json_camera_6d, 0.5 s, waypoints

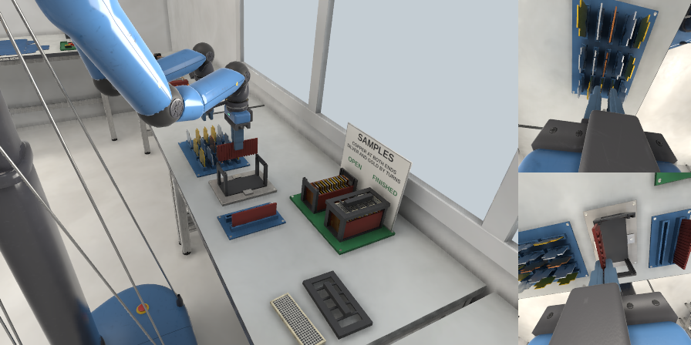R -68 -88 1112, -2 84 54, 42 50 -76, 6. L -192 -208 1295, -2 84 54, -91 21 -36, 16. Base. Camera 1478, 2 -84 -54
{"right": {"position": [-0.068, -0.088, 1.112], "rotation": [0.909, -0.212, 0.360, 0.417, 0.496, -0.762], "gripper": 0.006}, "left": {"position": [-0.192, -0.208, 1.295], "rotation": [0.420, 0.498, -0.759, -0.907, 0.210, -0.364], "gripper": 0.016}, "base": [0.000, 0.000, 0.000]}

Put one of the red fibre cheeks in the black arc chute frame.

{"right": {"position": [-0.068, -0.058, 1.131], "rotation": [0.908, -0.213, 0.360, 0.418, 0.501, -0.758], "gripper": 0.000}, "left": {"position": [-0.192, -0.208, 1.295], "rotation": [0.420, 0.498, -0.759, -0.907, 0.210, -0.364], "gripper": 0.016}, "base": [0.000, 0.000, 0.000]}
